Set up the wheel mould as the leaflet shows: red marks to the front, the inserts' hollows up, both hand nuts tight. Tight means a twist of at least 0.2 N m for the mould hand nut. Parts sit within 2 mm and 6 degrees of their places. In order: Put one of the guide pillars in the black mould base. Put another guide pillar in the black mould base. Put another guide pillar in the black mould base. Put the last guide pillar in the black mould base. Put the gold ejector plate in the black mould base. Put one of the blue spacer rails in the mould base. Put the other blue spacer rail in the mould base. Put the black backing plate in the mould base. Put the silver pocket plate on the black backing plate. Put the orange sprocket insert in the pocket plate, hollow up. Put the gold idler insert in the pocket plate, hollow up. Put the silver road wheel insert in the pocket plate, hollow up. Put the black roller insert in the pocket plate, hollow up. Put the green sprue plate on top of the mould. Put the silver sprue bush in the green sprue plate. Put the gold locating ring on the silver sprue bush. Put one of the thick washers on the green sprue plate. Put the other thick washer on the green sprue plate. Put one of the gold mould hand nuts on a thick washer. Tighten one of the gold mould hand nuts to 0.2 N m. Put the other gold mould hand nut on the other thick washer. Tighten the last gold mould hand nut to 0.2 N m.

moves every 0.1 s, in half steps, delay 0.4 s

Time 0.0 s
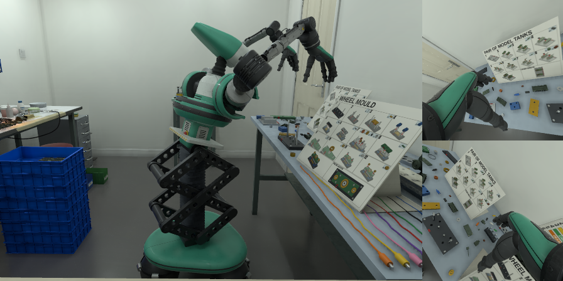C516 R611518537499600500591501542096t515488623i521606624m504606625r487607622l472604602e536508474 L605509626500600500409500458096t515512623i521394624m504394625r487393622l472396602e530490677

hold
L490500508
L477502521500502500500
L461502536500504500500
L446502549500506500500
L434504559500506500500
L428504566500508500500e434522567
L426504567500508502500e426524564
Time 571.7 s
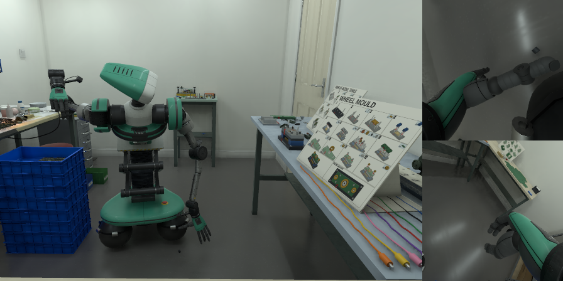C516 R322568588500600500543500410024t515527625i523566626m506567625r490540566l479539559e281564675 L483771654500579561454446570096t623495534i533366607m504373620r482355597l460378585e485641672

B463511420
B465511423
B467510427
B469510432
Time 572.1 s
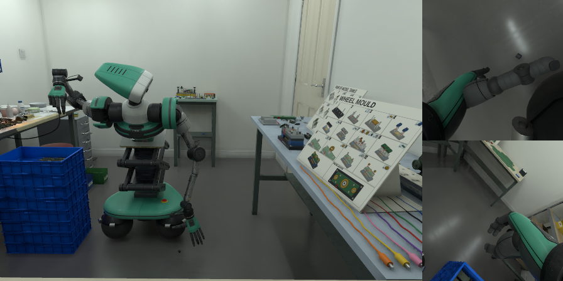C516 R304568623500600500520500402024t515527625i523566626m506567625r490540566l479539559e284564717 L476771649515579559472446579096t623495534i533366607m504373620r482355597l460378585e481641667

B472509438
B475507445
B479505454
B484504465
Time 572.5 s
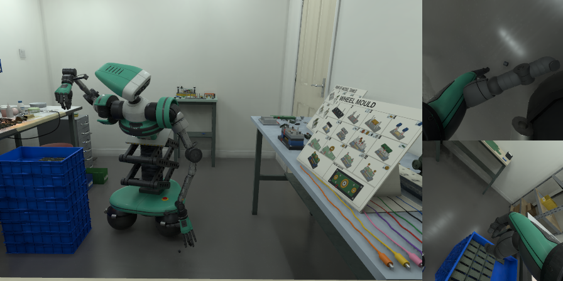C516 R294568659500600499498499400024t515527625i523566626m506567625r490540566l479539559e296564755 L468771647527579555490446583096t623495534i533366607m504373620r482355597l460378585e477641662

Lt500501500 B489503475
B493502486
hold
hold
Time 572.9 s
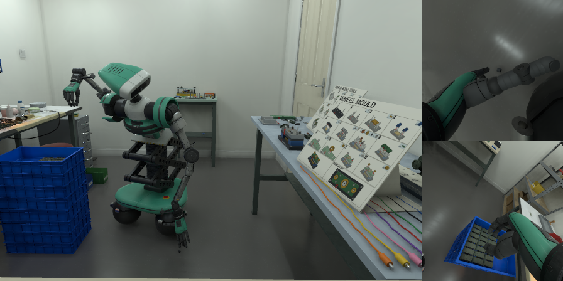C516 R293568683500600499484499401024t515527625i523566626m506567625r490540566l479539559e308564777 L463771646535579550502446584096t623495533i533366607m504373620r482355597l460378585e474641660

hold
hold
hold
hold
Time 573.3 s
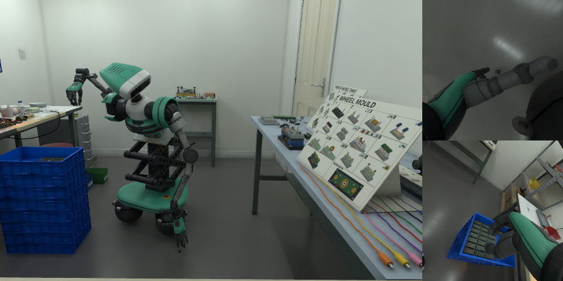C516 R293568687500600499482499402024t515527625i523566626m506567625r490540566l479539559e310564781 L462771646536579549504446584096t623493535i533366607m504373620r482355597l460378585e474641660

hold
hold
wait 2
L497502502500498500500
L495506503500494500500
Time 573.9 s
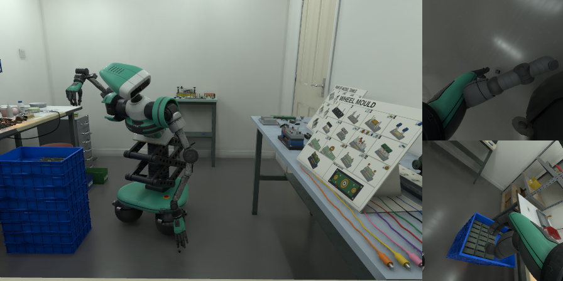C516 R293568686500600500482500402024t515527625i523566626m506567625r490540566l479539559e310564781 L462771646536579549504446584096t623494535i533366607m504373620r482355597l460378585e474641660

L491510504498488501500
L485514506500484503500
L481516508500482503500
L481516508500480503500
L484516509498482501500
L486514507498484501500
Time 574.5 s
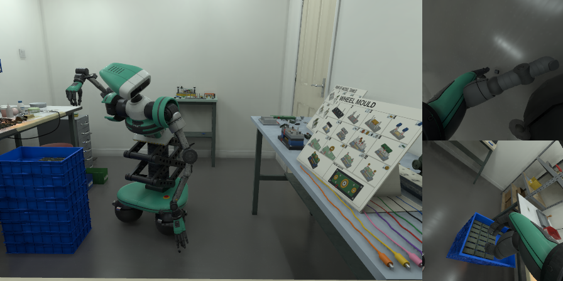C516 R293568686500600500482500402024t515527625i523566626m506567625r490540566l479539559e310564781 L460773647532580551499446584096t623494535i533366607m504373620r482355597l460378585e471643660

L487510506498488501500
L492506503498492501500
L497504502
L500502500500498500500
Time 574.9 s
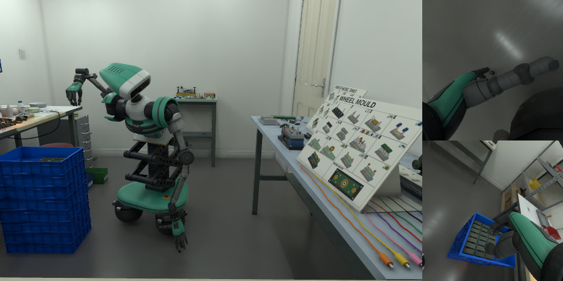C516 R293568686500600500482500402024t515527625i523566626m506567625r490540566l479539559e310564781 L456777649524580555488446583096t623494534i533366607m504373620r482355597l460378585e465645661

L500500500
hold
hold
hold
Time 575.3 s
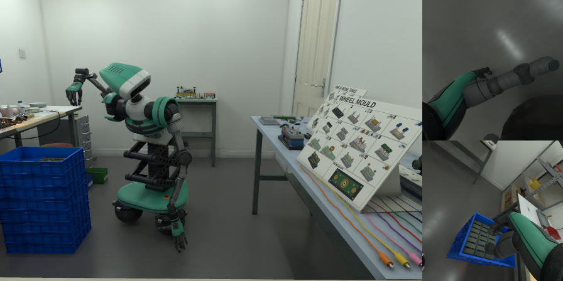C516 R293568686500600500482500402024t515527625i523566626m506567625r490540566l479539559e310564781 L455778650520581556484447583096t623494534i533366607m504373620r482355597l460378585e463646662

hold
L500502500
L503504500
L500508500
L500510500
L498512501
